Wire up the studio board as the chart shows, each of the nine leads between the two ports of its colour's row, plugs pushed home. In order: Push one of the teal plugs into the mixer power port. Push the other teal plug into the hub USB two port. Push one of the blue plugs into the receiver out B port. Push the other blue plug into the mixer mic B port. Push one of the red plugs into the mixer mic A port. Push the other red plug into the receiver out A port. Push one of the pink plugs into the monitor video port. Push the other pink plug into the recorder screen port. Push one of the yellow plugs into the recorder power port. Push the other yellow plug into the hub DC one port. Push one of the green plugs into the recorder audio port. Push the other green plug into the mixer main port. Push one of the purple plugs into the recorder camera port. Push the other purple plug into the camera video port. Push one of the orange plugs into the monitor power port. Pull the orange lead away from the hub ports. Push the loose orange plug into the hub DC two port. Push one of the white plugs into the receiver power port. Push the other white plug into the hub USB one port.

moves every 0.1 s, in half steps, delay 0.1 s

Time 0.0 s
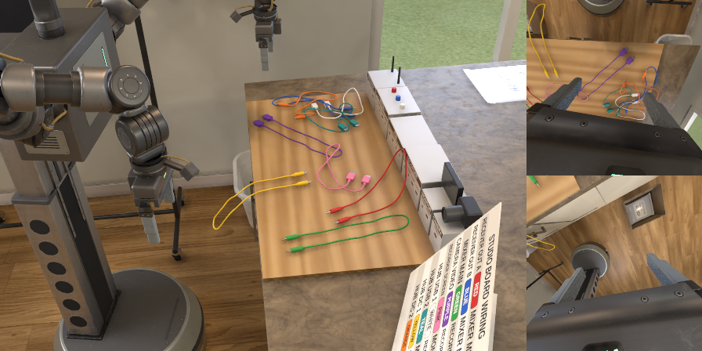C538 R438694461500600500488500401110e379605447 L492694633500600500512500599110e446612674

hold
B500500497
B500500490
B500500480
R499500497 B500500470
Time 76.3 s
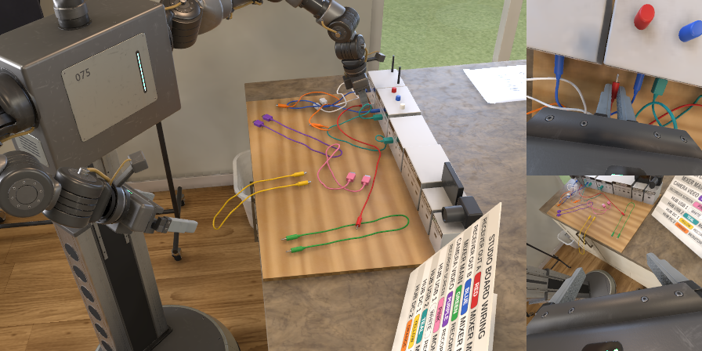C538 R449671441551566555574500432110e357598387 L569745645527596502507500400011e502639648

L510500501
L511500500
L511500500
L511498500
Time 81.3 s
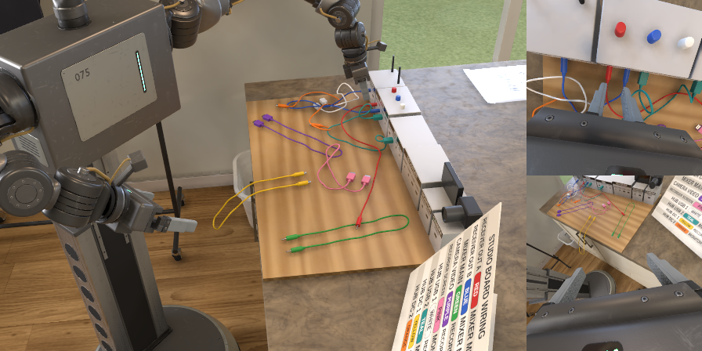C538 R449670442551566555574500432110e357598387 L566733638526596500496501400027e497635652

L481500368499562502500
L479500355499566502500
L479500357499568502500
L479500355497568501500
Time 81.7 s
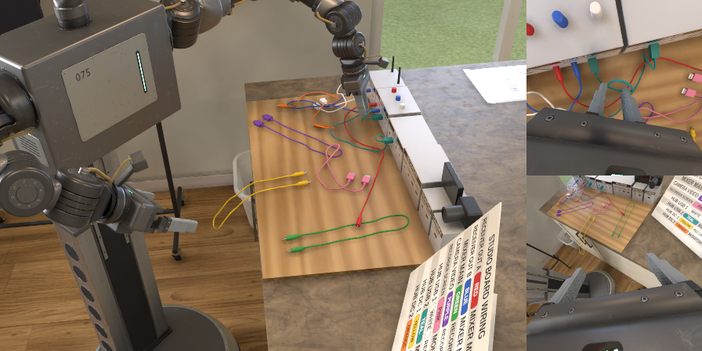C538 R449671441551566555574500432110e357598387 L562733611523597489453501412026e502637648

L478498352497568501500
L478498352499568502500
L480500353499568502500e563524431
L481500355500568500500
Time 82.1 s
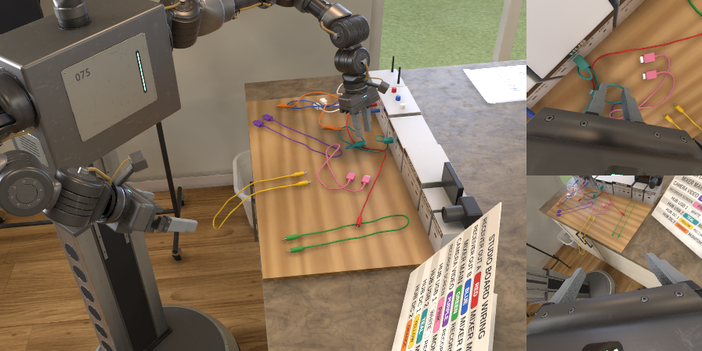C538 R449671441551566555574500432110e357598387 L558733581514597479417500444027e513642636

L480500357500568500500
L477502354502568501500
L479500355502566501500
L480500359500566500500
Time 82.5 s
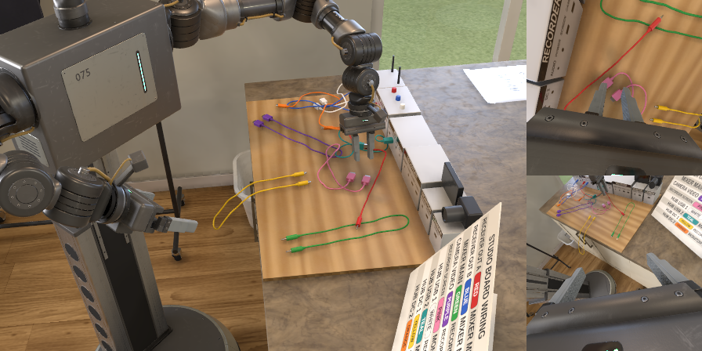C538 R449671442551566555574500432110e357598387 L554733551503597476401500490027e526647616

L483506375499558502500e543508384
L484512401500546500500
L490514433500532500500
L494518464500518500500
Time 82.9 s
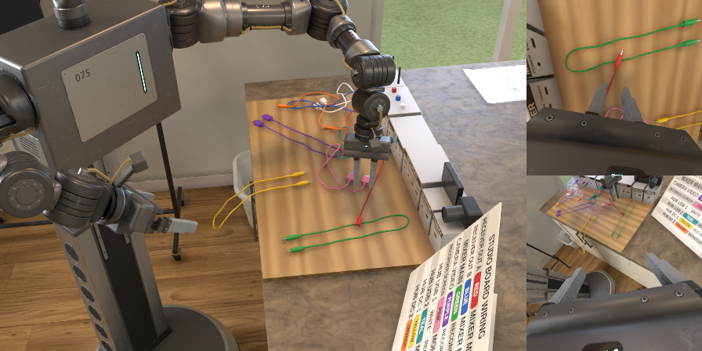C538 R449671441551566555574500432110e357598387 L550735527493597477404500528027e533649595

L496514486500508500500
L499510497
hold
L500502500
